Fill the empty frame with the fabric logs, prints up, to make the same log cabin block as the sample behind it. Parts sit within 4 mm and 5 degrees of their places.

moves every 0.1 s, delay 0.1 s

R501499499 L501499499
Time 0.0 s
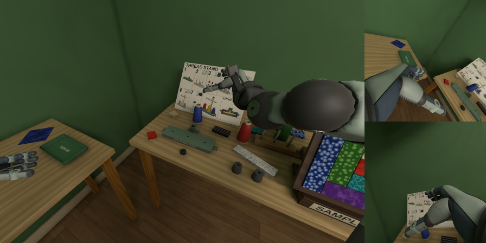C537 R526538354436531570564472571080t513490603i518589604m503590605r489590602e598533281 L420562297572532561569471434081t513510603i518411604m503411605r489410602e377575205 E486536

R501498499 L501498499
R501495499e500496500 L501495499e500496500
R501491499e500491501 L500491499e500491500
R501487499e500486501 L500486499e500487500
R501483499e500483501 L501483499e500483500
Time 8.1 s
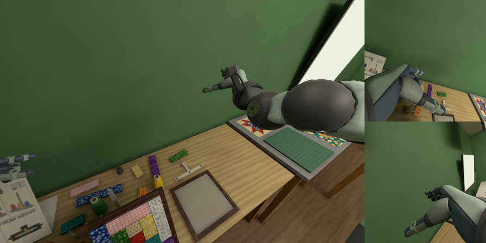C537 R526538354436531570564472571080t513490603i518589604m503590605r489590602e598533281 L420562297572532561569471434060t513510603i513412604m505463566r492466562e377575204 E486536

Lr500500496
L500503501
L497512505499501502500r500500499
L493524511499503503500
L488535517499505505500
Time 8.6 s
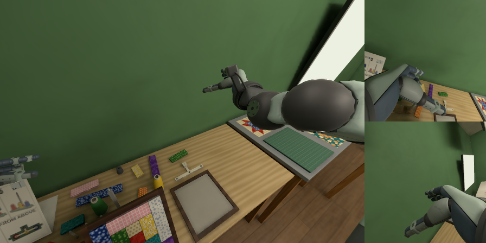C537 R526538354436531570564472571080t513490603i518589604m503590605r489590602e598533281 L419566299573534560569472433060t513511603i513412604m505463563r491466555e377576204 E486536

L486542521498506507500t500498501i500503501
L485545522497507508500t500494501i500506501
L486545521498507508500t500491501i500509501
L486544521498507509500t500489501i500509500
L486544522498508510500t500497501i499500500m500500499
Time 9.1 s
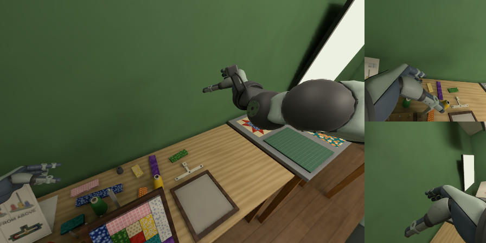C537 R526538354436531570564472571080t513490603i518589604m503590605r489590602e599533281 L411590310574546549563477426049t513505604i513422607m505463563r491466555e377581204 E486536

L486544522498508510500t500506499i500492498
L486545522499507509500t500505499i500495499
L486545522501507507500t500499499i501500499
L486545522502507505500i500505499
L486545521503506505500t500496500i500504499e499497531
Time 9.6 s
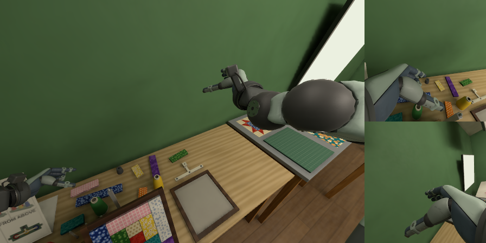C537 R526538353436531570564472571080t513490603i518589604m503590605r489590602e598533281 L402615323572558538555485418048t513503605i513422607m505463562r491466555e375576213 E486536

L486544521503506506500t500496500e500501534
L486545522501506507500t500496500i500499499
L487543522500506509500t500495500i500503500
L488543521499506513500t500483500i501516500m500500498r500500498
L489544520497506515500t499500500i500500499m500500501r501500500
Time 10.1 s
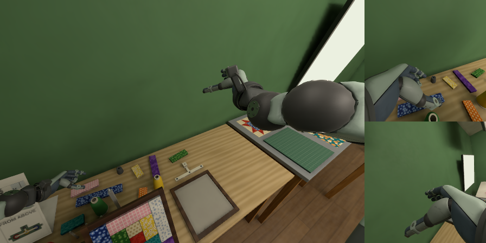C537 R526538353436531570564472571080t513490603i518589604m503590605r489590602e599533281 L394641335567568530545494411039t513497605i513426606m505463562r491466555e376575232 E486536

L491546517497505515500t500503500i500495500m500500501r500500501
L494549512497504514500
L497550506499503511500
L499546502500502507500
L500538500
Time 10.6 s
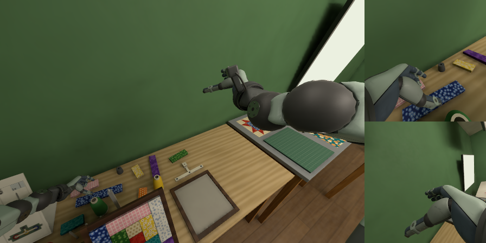C537 R526538353436531570564472571080t513490603i518589604m503590605r489590602e599533281 L389666342552583521538499408040t513497605i513424606m505463562r491466556e383584252 E486536

L501524499
L501512498
hold
hold
hold
hold
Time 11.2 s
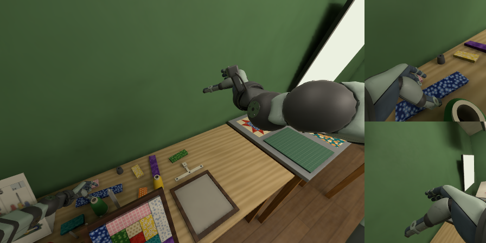C537 R526538353436531570564472571080t513490603i518589604m503590605r489590602e599533281 L389678342550584521538500407041t513497605i513424606m505463562r491466556e386592256 E486536

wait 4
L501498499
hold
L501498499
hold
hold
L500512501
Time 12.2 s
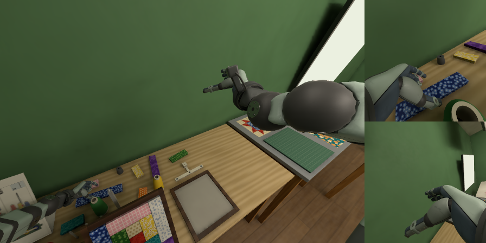C537 R526538353436531570564472571080t513490603i518589604m503590605r489590602e599533281 L389677342550584521538500408041t513497605i513424606m505463562r491466556e386592256 E486536

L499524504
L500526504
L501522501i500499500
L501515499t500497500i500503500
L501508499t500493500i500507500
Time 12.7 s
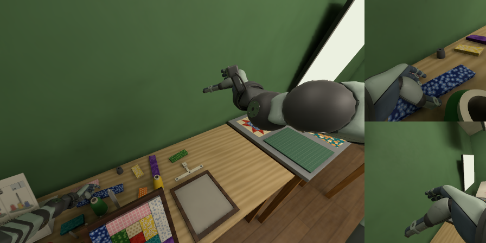C537 R526538353436531570564472571080t513490603i518589604m503590605r489590602e599533281 L389688343551584520538500407041t513497605i513424606m505463562r491466556e391602260 E486536

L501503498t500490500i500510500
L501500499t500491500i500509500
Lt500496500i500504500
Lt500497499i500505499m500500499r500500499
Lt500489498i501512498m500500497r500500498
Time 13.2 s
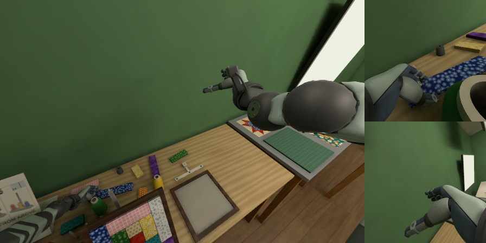C537 R526538353436531570564472571080t513490603i518589604m503590605r489590602e599533281 L389691343550584521538500408028t513489605i513434606m505463562r491466556e393605261 E486536

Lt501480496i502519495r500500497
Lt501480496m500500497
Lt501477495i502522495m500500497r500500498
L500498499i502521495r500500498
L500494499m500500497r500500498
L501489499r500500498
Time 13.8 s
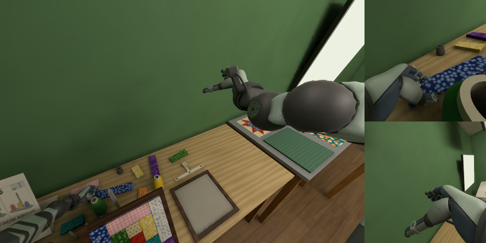C537 R526538353436531570564472571080t513490603i518589604m503590605r489590602e599533281 L389691343550584521538500408025t513487604i513436605m506463558r491466552e393604261 E486536

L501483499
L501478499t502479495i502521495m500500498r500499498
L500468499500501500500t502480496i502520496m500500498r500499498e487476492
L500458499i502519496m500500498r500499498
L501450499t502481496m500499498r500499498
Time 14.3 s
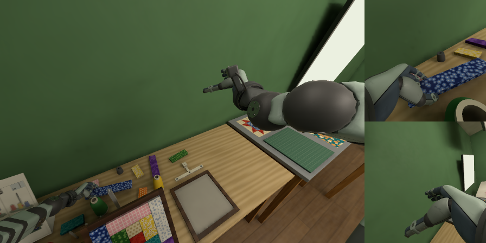C537 R526538353436531570564472571080t513490603i518589604m503590605r489590602e599533281 L389680343550584521538500407025t513487604i513436605m506463554r491465549e388595258 E486536

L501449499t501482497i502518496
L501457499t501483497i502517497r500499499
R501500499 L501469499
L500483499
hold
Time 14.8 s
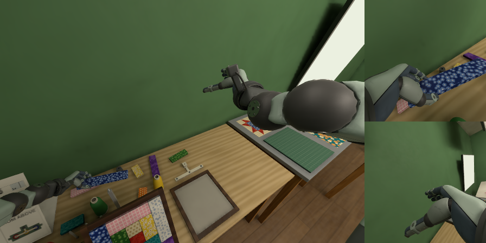C537 R526538353436531570564472571080t513490603i518589604m503590605r489590602e599532281 L389657343550584521538500407026t513487604i513436605m506462553r491464547e382578251 E486536

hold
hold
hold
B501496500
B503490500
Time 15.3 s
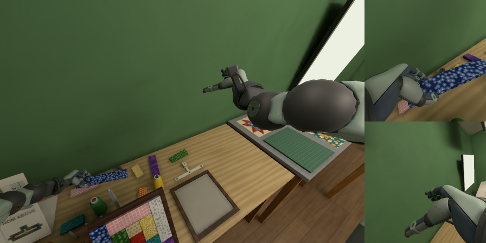C537 R526538353436531570564472571080t513490603i518589604m503590605r489590602e599532281 L389656343551584520537500407026t513487604i513436605m506462552r491464547e382577251 E486536

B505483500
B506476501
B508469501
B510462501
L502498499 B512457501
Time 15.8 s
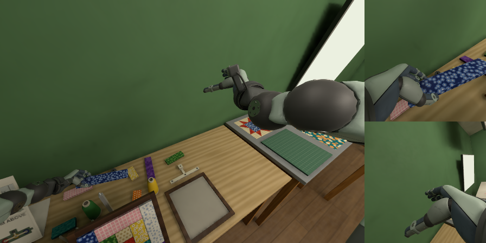C537 R527538354436531570564472571080t513490603i518589604m503590605r489590602e602533282 L390656344551584520537500407026t513487604i513436605m506462552r491464547e385577252 E486536

B513452501
B514447501
B515442501
B516439501
B517436501
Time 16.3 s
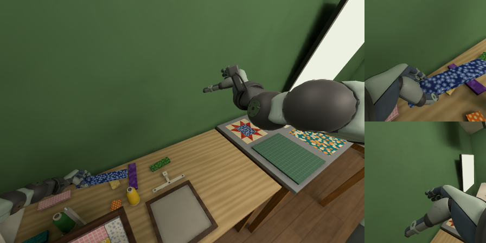C537 R526538353436531570564472571080t513490603i518589604m503590605r489590602e602533283 L390656343551584520537500407026t513487604i513436605m506462552r491464547e386577253 E486536

B517434502
B518432502
B518431502
B518431501
B518432501
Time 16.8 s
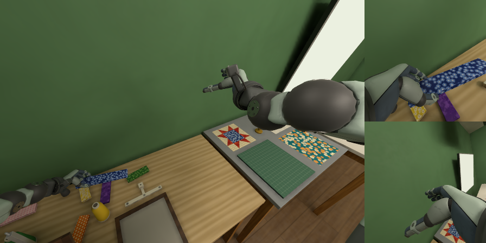C537 R526538353436531570564472571080t513490603i518589604m503590605r489590602e599532281 L389656343551584520537500407026t513487604i513436605m506462552r491464547e382577251 E486536

B518433502
B518435502
B517438501
B515441501
B514445501
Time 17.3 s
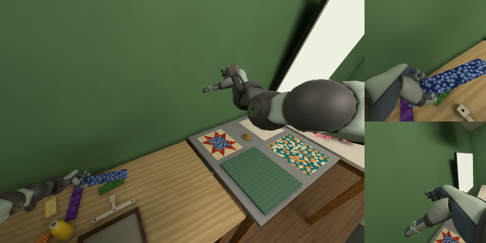C537 R526538353436531570564472571080t513490603i518589604m503590605r489590602e598532281 L389656343550584520537500407026t513487604i513436605m506462552r491464547e381577251 E486536

B513450501
B512457501
B510462501
B509468501
B507474501
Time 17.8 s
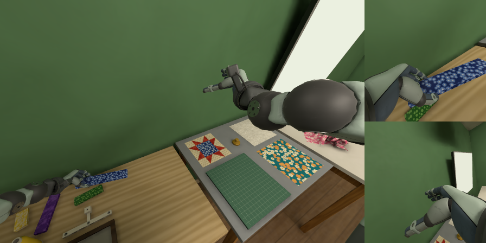C537 R526538353436531570564472571080t513490603i518589604m503590605r489590602e598532280 L389656343550584520537500407026t513487604i513436605m506462552r491464547e381577250 E486536

B505481501
B503488500
hold
hold
hold
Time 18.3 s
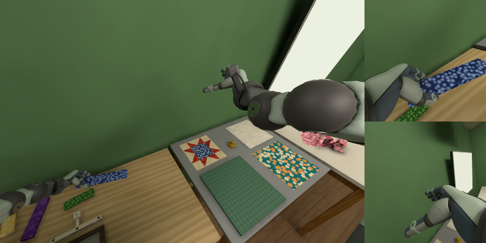C537 R526538353436531570564473571080t513490603i518589604m503590605r489590602e597532280 L389656343550584520537500407026t513487604i513436605m506462552r491464547e381577250 E486536

hold
hold
hold
Lt502483497
hold
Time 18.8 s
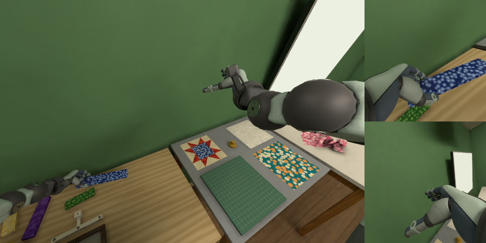C537 R526538353436531570564472571080t513490603i518589604m503590605r489590602e599532281 L389656343551584520537500407026t513487604i513436605m506462552r491464547e382577251 E486536

hold
L504502488500496500500
L509506477500492500500
L512508467500487500500
L515509461500484500500
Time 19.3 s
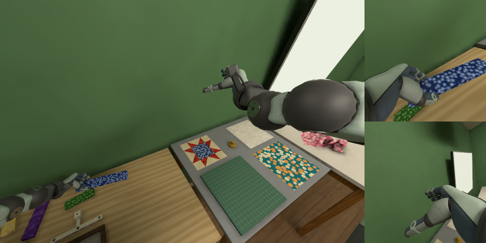C537 R526538353436531570564472571080t513490603i518589604m503590605r489590602e599532280 L390657340550584522541500409026t514487604i513436605m506462552r491464547e380577246 E486536

L515510461500482500500
L514510463500482500500
L513509466500482500500
L513509468500482500500
L512509469500481500500
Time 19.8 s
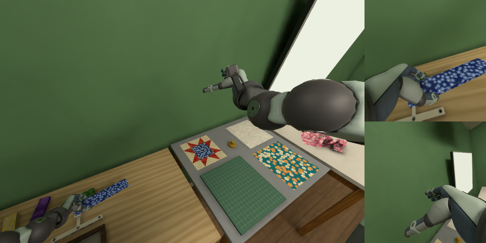C537 R526538353436531570564472571080t513490603i518589604m503590605r489590602e599533281 L397662321540584536567500426026t514487604i513436606m506462552r491464547e376579232 E486536

L510508469500481500500
L509508470500482501500
L507508472500482501500e501511502
L505508472500482500500
L501508472500482500500
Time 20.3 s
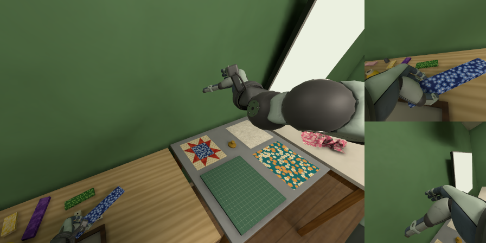C537 R526538353436531570564472571080t513490603i518589604m503590605r489590602e598533281 L402668304523584549590500457026t514487604i513436606m506462552r491464547e376584229 E486536

L498508471500481500500
L495508472501482500500
L493509472501482501500
L491508472500482501500
L490509470500482500500
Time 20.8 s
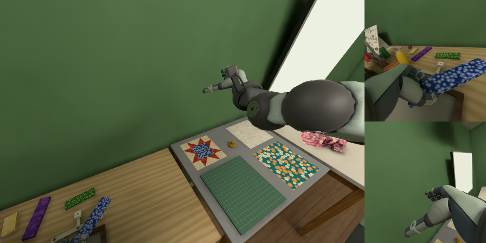C537 R526538354436531570564472571080t513490603i518589604m503590605r489590602e598533281 L400673289505584555600500491026t514487604i513436606m506462552r491464547e377587235 E486536

L488509469500481500500
L488509469500482500500
L487509466500482501500
L486510465500482501500
L486511464500482500500
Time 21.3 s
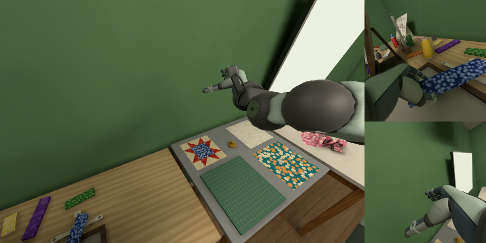C537 R526538353436531570564472571080t513490603i518589604m503590605r489590602e598533281 L393678272486584553597500526026t514487604i513436606m506462552r491464547e377593231 E486536

L487509469500485500500
L490507475500490500500
L495503486500495500500
L499500495
hold
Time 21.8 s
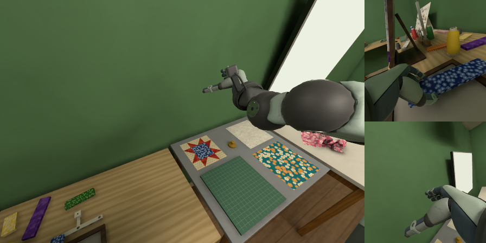C537 R526538354436531570564472571080t513490603i518589604m503590605r489590602e599533282 L387683258474584548588500547026t514487604i513436606m506462552r491464547e377597224 E486536

hold
hold
hold
hold
L508501485502498501500
L514502471504496502500
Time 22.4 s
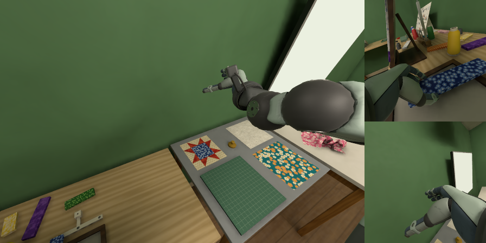C537 R526538354436531570564472571080t513490603i518589604m503590605r489590602e598533281 L387683257474584548588500548026t514487604i513436606m506462552r491464547e377597224 E486536

L514500469504496503500
L511500474503496502500
L506500485502497501500
hold
hold
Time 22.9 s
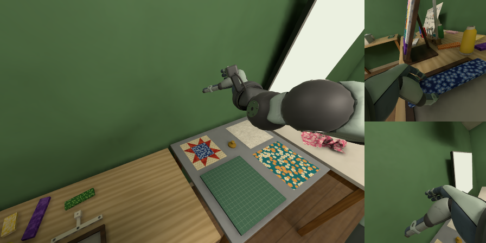C537 R526538354436531570564472571080t513490603i518589604m503590605r489590602e598533281 L392684245468580551585500553026t514487604i513436606m506462552r491464547e379598236 E486536

L500499499
hold
hold
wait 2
L493503494497500504500
L486507489494500508500
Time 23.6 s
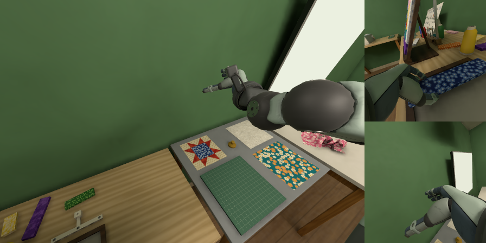C537 R526538354436531570564472571080t513490603i518589604m503590605r489590602e598533281 L392684245468580551585500553026t514487604i513436606m506462552r491464547e379597236 E486536

L488509491495501506500
L495507497
L497504501
L497501502
L497501502501500501500
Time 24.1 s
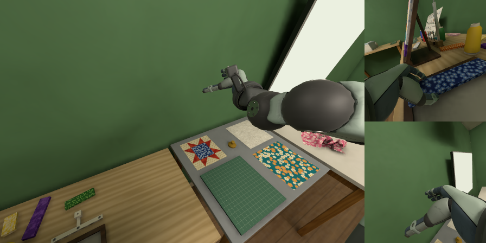C537 R526538354436531570564472571080t513490603i518589604m503590605r489590602e599533281 L387687242463581546585510552026t514487604i513436606m506462552r491464547e380601234 E486536

L499502500t500487498i501513497
L500502499502500501500t500496500i500504500
L500501498t500501500i500499500
L498501498
L497500497i500499500
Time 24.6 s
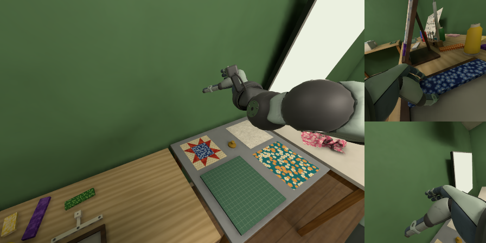C537 R526538354436531570564472571080t513490603i518589604m503590605r489590602e598533281 L386689243462579547585510552027t513488605i513434606m506462552r491464547e380602235 E486536

Lt500501500
Lt501503500i501497500
Lt500505500i500496500m500501503r500501502
Lt500503500m500500505r500502505
Lt499501500m500500505r500502506
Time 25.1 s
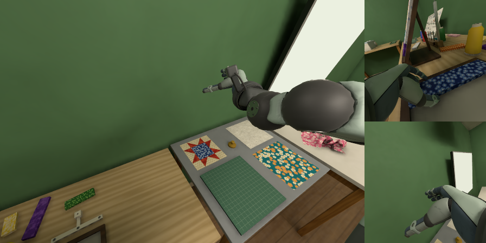C537 R526538354436531570564472571080t513490603i518589604m503590605r489590602e598533281 L385689242462579547585510552031t513491604i513432606m506462553r491464547e380602235 E486536

Lm500500505r500501505
Lm500500504r500500504
Lm500501504
E501502
E512519
